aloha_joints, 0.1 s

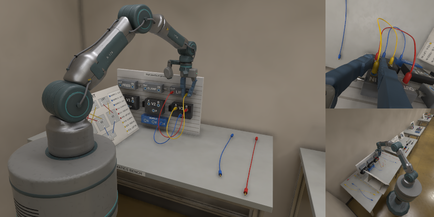R joints 14 43 72 0 64 -18, 681 -160 258, 1 0 -100, -7 100 0, 18. Torso joints 235. Base. Camera -507 -625 593, 85 43 -31, 46 -89 3
[0.242, 0.750, 1.254, 0.004, 1.119, -0.315, 0.20, 0.235, 0.000, 0.000, 0.000]

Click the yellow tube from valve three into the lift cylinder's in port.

[0.249, 0.717, 1.338, 0.030, 1.006, -0.331, 0.20, 0.235, 0.000, 0.000, 0.000]
